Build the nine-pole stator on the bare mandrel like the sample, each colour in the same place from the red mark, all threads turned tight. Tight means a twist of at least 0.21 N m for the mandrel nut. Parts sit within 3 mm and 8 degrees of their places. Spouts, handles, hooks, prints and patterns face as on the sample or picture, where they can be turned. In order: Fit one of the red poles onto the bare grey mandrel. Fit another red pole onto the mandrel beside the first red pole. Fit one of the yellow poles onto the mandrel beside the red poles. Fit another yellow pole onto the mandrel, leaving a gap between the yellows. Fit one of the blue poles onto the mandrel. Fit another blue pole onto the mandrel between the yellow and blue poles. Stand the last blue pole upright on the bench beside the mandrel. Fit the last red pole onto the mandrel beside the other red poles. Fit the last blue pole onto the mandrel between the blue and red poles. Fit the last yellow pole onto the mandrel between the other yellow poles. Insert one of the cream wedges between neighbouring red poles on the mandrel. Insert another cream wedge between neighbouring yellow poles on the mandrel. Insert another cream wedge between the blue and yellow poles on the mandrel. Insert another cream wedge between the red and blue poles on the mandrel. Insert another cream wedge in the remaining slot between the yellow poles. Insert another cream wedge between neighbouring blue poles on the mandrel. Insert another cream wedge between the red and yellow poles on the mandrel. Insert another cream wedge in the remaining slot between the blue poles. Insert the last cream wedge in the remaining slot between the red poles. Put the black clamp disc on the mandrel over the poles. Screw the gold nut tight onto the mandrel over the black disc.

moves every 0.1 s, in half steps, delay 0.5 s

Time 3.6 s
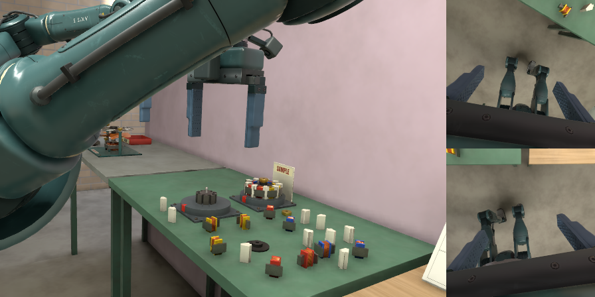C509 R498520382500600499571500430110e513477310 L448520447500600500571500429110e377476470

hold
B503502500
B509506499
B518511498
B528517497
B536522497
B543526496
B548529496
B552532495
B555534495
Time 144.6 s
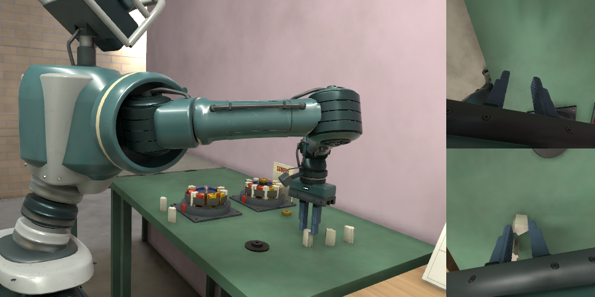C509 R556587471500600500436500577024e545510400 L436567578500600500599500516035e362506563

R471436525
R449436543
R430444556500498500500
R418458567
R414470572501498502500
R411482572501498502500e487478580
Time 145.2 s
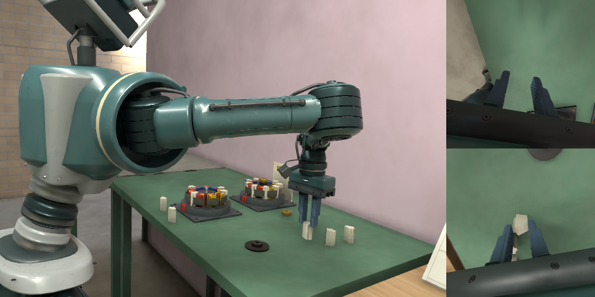C509 R555581472500600500436500577024e545507400 L436567578500600500599500516035e362506563

R411488572e481476581
R409492573500498500500
R410496574
R411500572501498502500
R413502570
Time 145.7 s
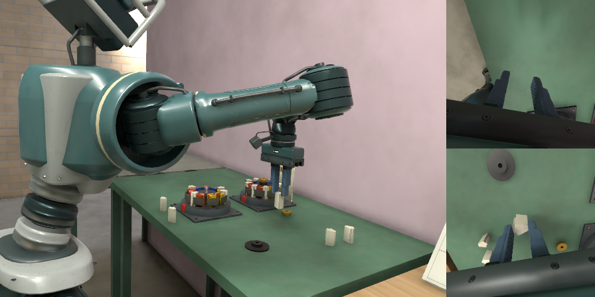C509 R536567487500600500435500576024e544500413 L436568578500600500599500516035e362506563

R424504562502498499500
R438506551502498499500
R460512533
R478516518
R495512506
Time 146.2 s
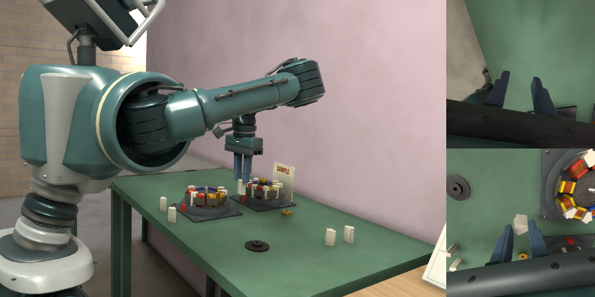C509 R511565507500600499434501575024e536496438 L436568578500600500599500516035e362506563

R500504500
hold
R500500500
hold
R500504500
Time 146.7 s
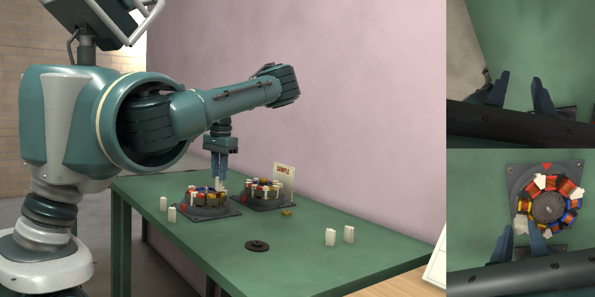C509 R497568518500600500433500574024e528498452 L436568578500600500599500516035e362506563

R500510500498498501500
R500512500
R500510500
R500512500
R500518500
R500524500
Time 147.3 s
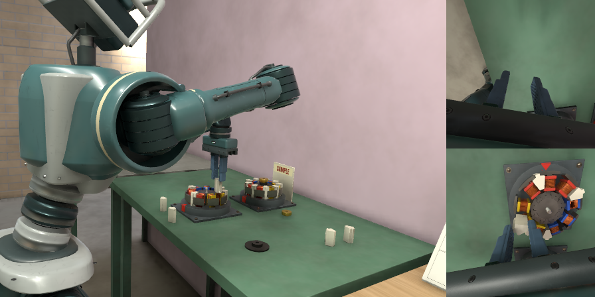C509 R497569518500600500433500574024e528498452 L436567578500600500599500516035e362506563

R500526500
R499528498
R499532498
R502534499
R502530499499500498500
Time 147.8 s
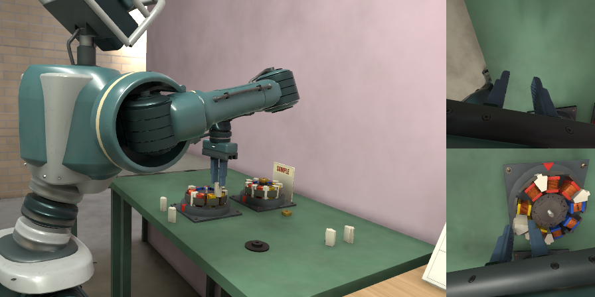C509 R497572518500600499432500574024e528500453 L436567578500600500599500516035e362506563

R501520497
R499512498
hold
hold
R499506498
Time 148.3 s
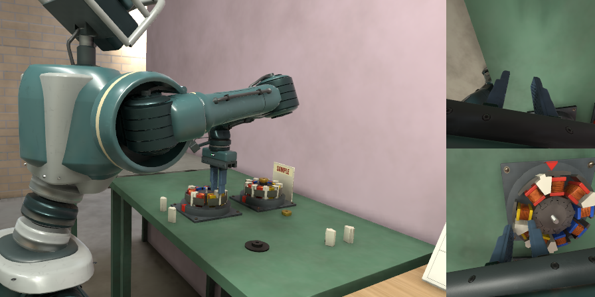C509 R497579518500600500432500574024e529504454 L436567578500600500599500516035e362506563

R499502498498500501511
hold
hold
R500502500
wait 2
R504488499
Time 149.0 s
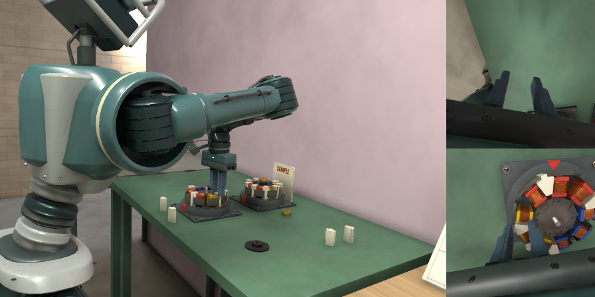C509 R497580518501600499432501574028e528504454 L436568578500600500599500516035e362506563

R511476495
R536476478
R563486461e532486448
R587494450e540488431
R598496442
R603498438
R605498437
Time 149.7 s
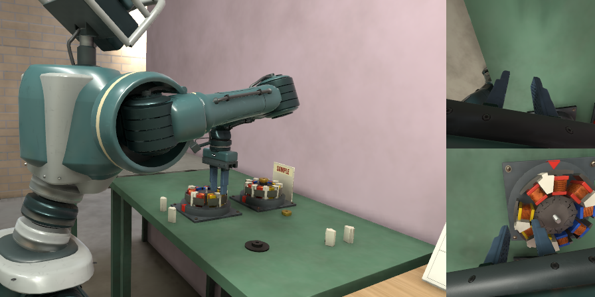C509 R498577518500600499432501574035e529503453 L436568578500600500599500516035e362506563

R605500437500502500500
R605500437
R604502435
R602506436
R603510438e506508449
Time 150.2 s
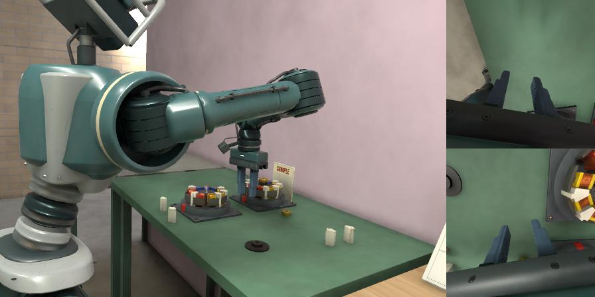C509 R521575504500600500432500574035e539501434 L436567578500600500599500516035e362506563

R600512440
R589518446
R573526454
R545530474
R521528488
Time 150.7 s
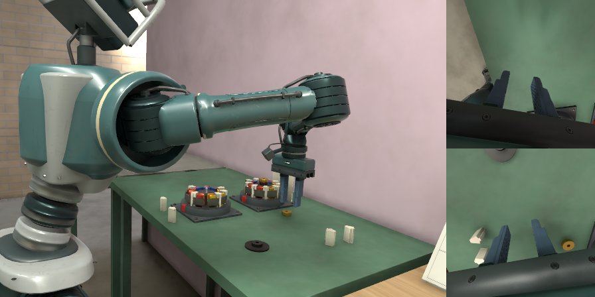C509 R549576487500600500433500574035e545504414 L436567578500600500599500516035e362506563

R508518497
hold
R498500501
hold
hold
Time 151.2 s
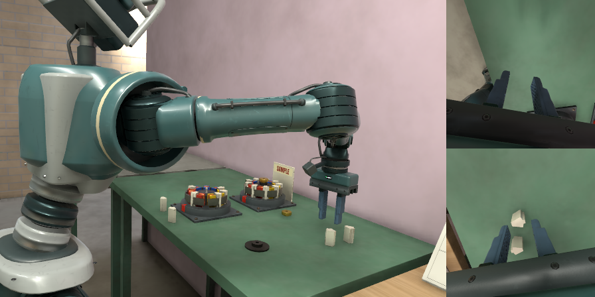C509 R571582474499600500433499574035e545508406 L436567578500600500599500516035e362506563

R498508501
R498518501
R498520501
R500514500
R500506500
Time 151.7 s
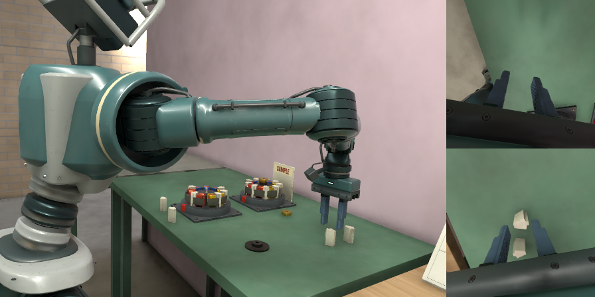C509 R571584474500600500433500574035e546510406 L436567578500600500599500516035e362506563

hold
R500500500500500500465
hold
hold
hold
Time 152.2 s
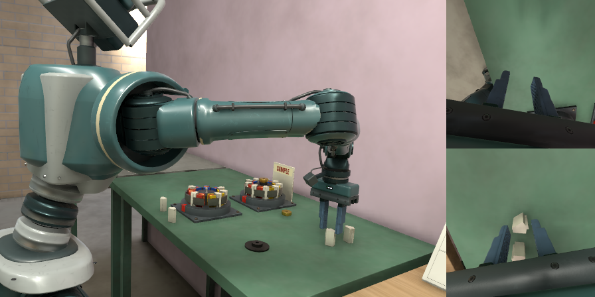C509 R571587474500600500433500574035e546511406 L436567578500600500599500516035e362506563

hold
hold
R498482501
R495462503500502500500
R480442516500506500500
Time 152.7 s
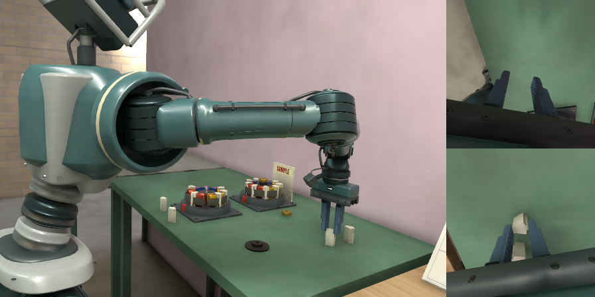C509 R571588474500600500433500574024e546511406 L436567578500600500599500516035e362506563

R460432530500508500500
R437436549500508500500e494462526
R420446563500510500500e492462545
R408460571500510500500
R405470573501510502500
R403478575501510502500
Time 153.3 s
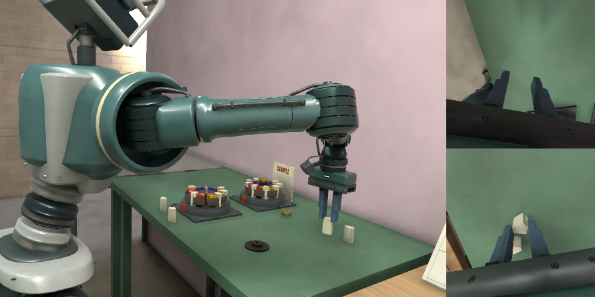C509 R568578476500600500435500576024e545508406 L436567578500600500599500516035e362506563

R402482576500510500500
R400488577500510500500e473482580
R402492576501510502500e467484582
R402496576501510502500
R403496575502510499500
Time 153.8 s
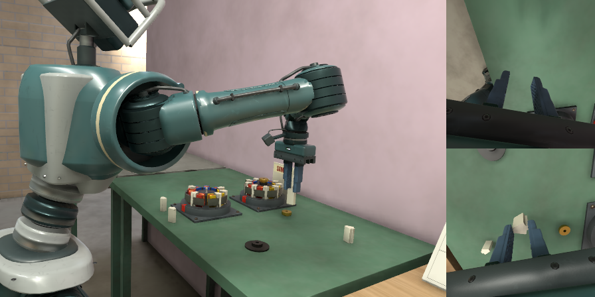C509 R545566494500600500442500582024e543500418 L436567578500600500599500516035e362506563

R402498576502510499500
R402500576501510502500
R402504576501510502500
R405504573503510501500
R414508565502508499500
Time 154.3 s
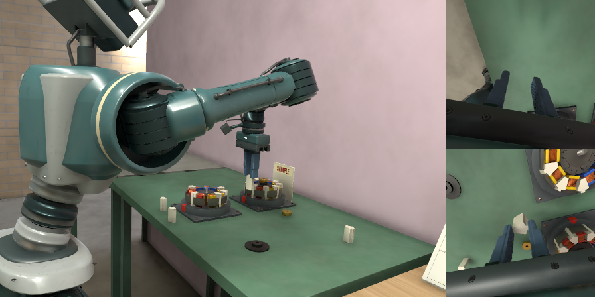C509 R518563514500600500451500587024e535496440 L436567578500600500599500516035e362506563

R430514553502506499500
R454520535503504501500
R478522518501504502500
R495514506500502500500
R498504501
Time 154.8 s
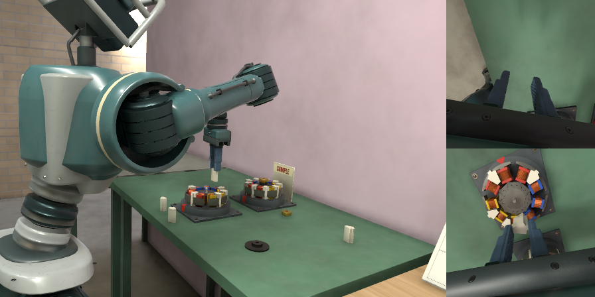C509 R491564534500600500459500591024e518497463 L436567578500600500599500516035e362506563

hold
hold
R500506500498500501500
R500510500
R500512500498500501500
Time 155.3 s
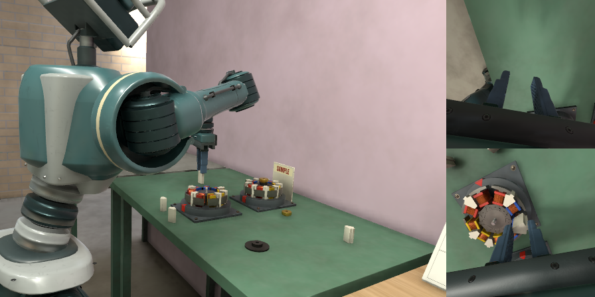C509 R482568541500600500462500593024e508502472 L436567578500600500599500516035e362506563

R500512500
R500514500
R500516500
R499522498
R499526498
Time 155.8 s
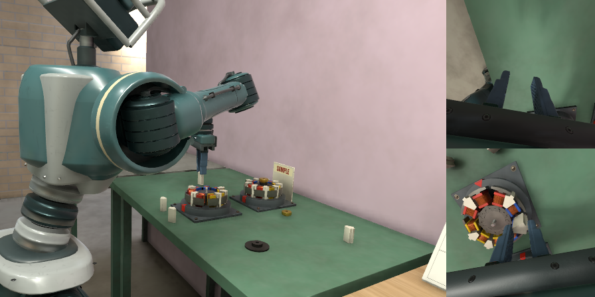C509 R482570541500600499462501593024e508502472 L436568578500600500599500516035e362506563

R500530500
R500534500
R500532500
R499530498
hold
